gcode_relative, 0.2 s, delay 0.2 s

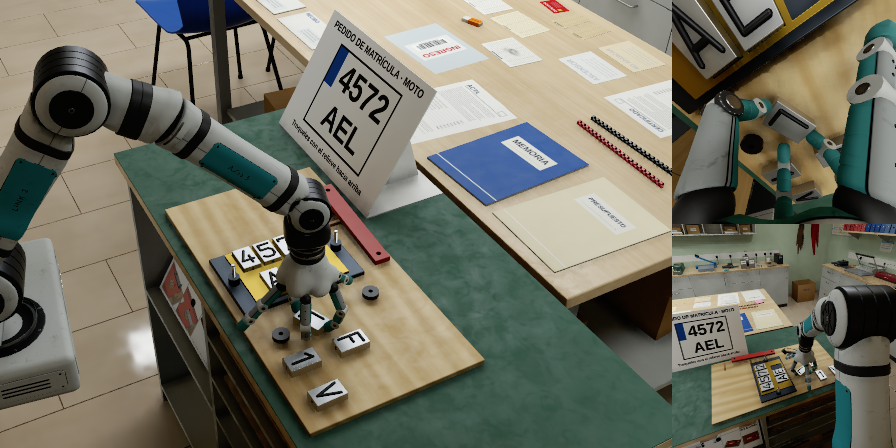R 563 -67 882, 0 0 -100, 23 -97 0, 56, tips 0 -37 146, 110 -36 132, 22 31 146, -20 27 146, -112 -36 130. Base. Camera 199 -1145 1990, 28 73 -62, 94 -35 1

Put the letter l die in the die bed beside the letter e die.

G91 G1 X-0.1 Y-0.2 Z8.0 A0.0 B0.0 C0.0 S37.8
M100 (index) -2.8 1.0 2.2
M100 (middle) -0.2 -1.6 -0.6
M100 (little) 4.5 1.6 3.7
